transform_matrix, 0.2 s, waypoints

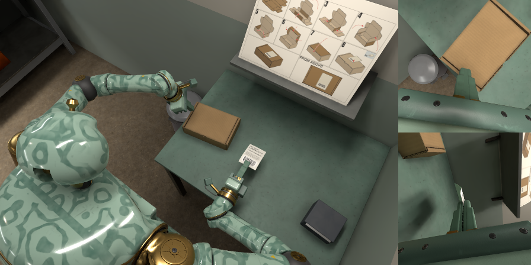R 524 -226 741, 100 6 -8, 8 1 100, 0. L 607 84 748, 29 -25 -92, -80 -60 -9, 0. Base. Camera 197 -344 1669, 33 32 -89, 58 -81 -8
right matrix: -0.061 0.078 0.995 0.524 0.998 0.007 0.061 -0.226 -0.002 0.997 -0.078 0.741; gripper: 0.000
left matrix: 0.530 -0.796 0.292 0.607 -0.761 -0.599 -0.250 0.084 0.374 -0.089 -0.923 0.748; gripper: 0.000
base: 0.000 0.000 0.000

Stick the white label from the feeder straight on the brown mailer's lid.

right matrix: -0.096 0.079 0.992 0.542 0.995 0.011 0.096 -0.169 -0.004 0.997 -0.079 0.740
left matrix: 0.478 -0.843 0.247 0.615 -0.814 -0.531 -0.237 0.077 0.331 -0.088 -0.940 0.750
